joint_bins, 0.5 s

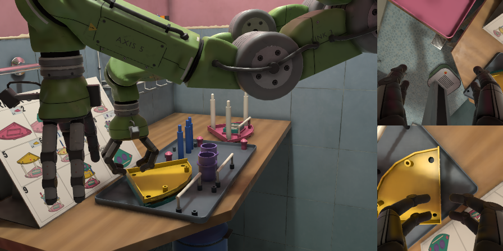R joints -41 42 26 15 30 -98 10, 517 186 61, 0 0 -100, 47 88 0, 33, tips 18 -24 131, 18 24 131, -18 24 131, -18 -24 130. L joints 46 -36 93 58 114 155 -156, 330 452 196, 0 0 -100, 71 -70 0, 126, tips 18 74 147, 18 -74 147, -18 -74 147, -18 74 147. Torso joints 761. Base. Camera -141 731 409, 63 -73 -27, -77 -64 -4

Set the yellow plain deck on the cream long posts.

128 140 103 128 121 145 121 52 128 131 127 128 124 127 128 124 127 128 132 128 128 128 128 128 128 128 128 255 128 128 128 128 128 128 128 128 128 128 128 128 128 128 128 128
